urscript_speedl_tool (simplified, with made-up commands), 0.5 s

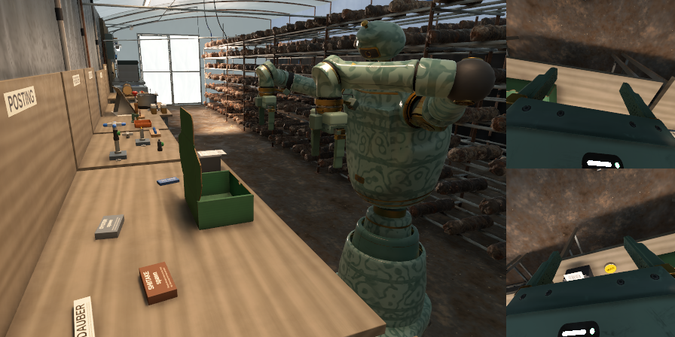R 55 246 1400, 0 100 1, 29 1 -96, 110. L 192 236 851, 2 100 0, 29 0 -96, 110. Base. Camera 457, 0 30 95, 100 0 0

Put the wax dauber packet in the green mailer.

right: speedl(in_tool([0.000, 0.000, 0.000, 0.00, 0.00, 0.00]), a=5)
right: rq_move(0)
left: speedl(in_tool([0.000, 0.000, 0.000, 0.00, 0.00, 0.00]), a=5)
left: rq_move(0)
set_base([0.060, 0.286, -0.447])
